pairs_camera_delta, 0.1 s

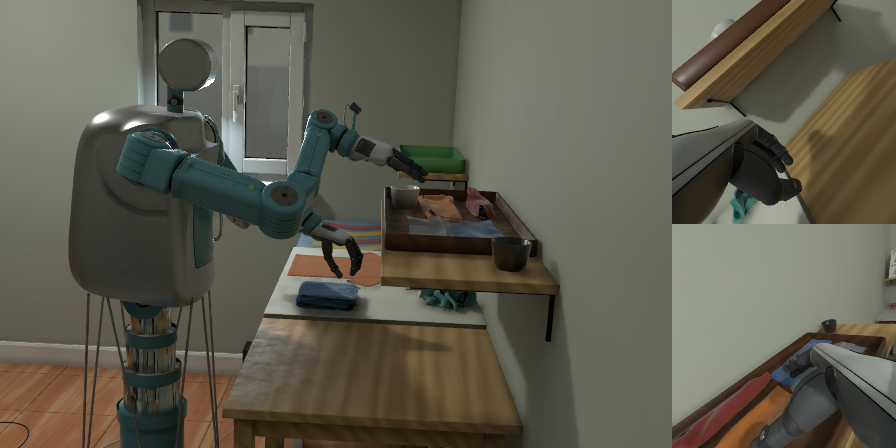R 166 -121 1878, 75 45 48, 44 20 -88, 96, tips 15 -9 124, 21 102 125, 4 103 125. L 25 124 2132, 26 96 11, -93 21 31, 20, tips 15 -29 124, 21 -65 125, 4 -65 125. Base. Camera 710, 4 -98 -21

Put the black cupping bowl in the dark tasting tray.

R: position x=+3 y=+6 z=-39 rotation rx=-0.1 ry=+2.0 rz=+0.4 thumb thumb_x=+0 thumb_y=+0 thumb_z=+1 index index_x=+0 index_y=+0 index_z=+0 middle middle_x=+0 middle_y=+0 middle_z=+0 | L: position x=+0 y=+0 z=+0 grip=-1 thumb thumb_x=+0 thumb_y=+1 thumb_z=+0 index index_x=+0 index_y=+0 index_z=+0 middle middle_x=+0 middle_y=+0 middle_z=+0
